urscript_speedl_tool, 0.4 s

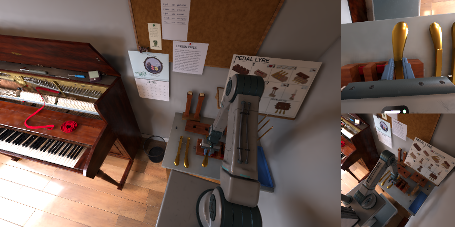R 257 831 339, -5 98 -21, -98 0 22, 20. Base. Camera 920, 0 76 65, 100 0 0

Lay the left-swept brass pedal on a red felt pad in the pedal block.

speedl(in_tool([-0.015, 0.002, 0.063, 0.00, 0.00, 0.00]), a=5)
rq_move(254)
set_base([0.000, 0.000, 0.000])
